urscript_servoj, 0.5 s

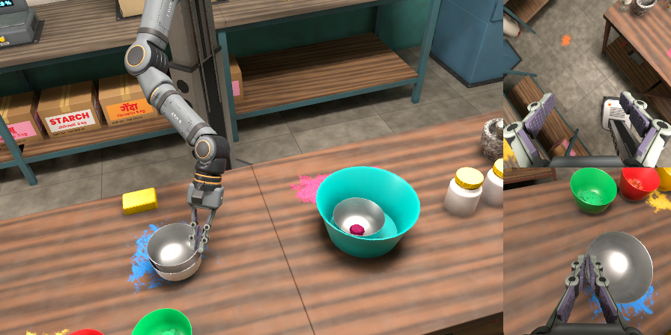R joints 1 49 65 13 -60 64, 414 -705 96, 11 -61 -78, -93 -33 12, 6. L joints 32 93 138 93 -100 -130, 389 328 511, 39 14 -91, 11 -99 -11, 106. Torso joints 851. Camera 911 -1159 913, -43 61 -67, 85 52 -8
servoj([0.0252, 0.8518, 1.1263, 0.2218, -1.0401, 1.1147]) # right
rq_move(241) # right
servoj([0.5580, 1.6248, 2.4006, 1.6175, -1.7369, -2.2630]) # left
rq_move(0) # left
set_torso([0.851])

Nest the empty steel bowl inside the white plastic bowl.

servoj([0.1111, 0.8032, 1.0315, 0.1600, -1.0600, 1.1403]) # right
rq_move(255) # right
servoj([0.5635, 1.6088, 2.4011, 1.6106, -1.7524, -2.2622]) # left
